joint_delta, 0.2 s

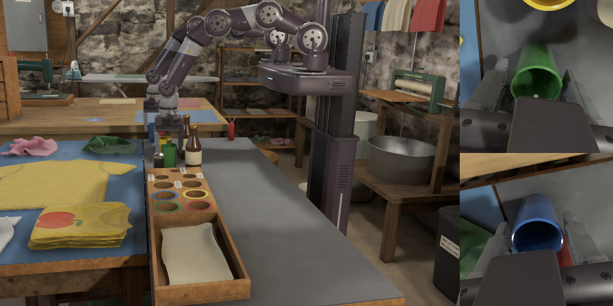R joints 10 79 -1 66 0 35 79, 557 -274 62, 0 0 -100, -100 -1 0, 68. L joints -13 64 25 61 0 31 -76, 519 81 63, 0 0 -100, -100 0 0, 71. Torso joints 840. Base. Camera 608 1561 486, -20 -94 -28, -98 20 3

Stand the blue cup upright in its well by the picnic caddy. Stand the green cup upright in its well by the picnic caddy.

R500500500500500502500497 L500501499499500502500497 B500500500
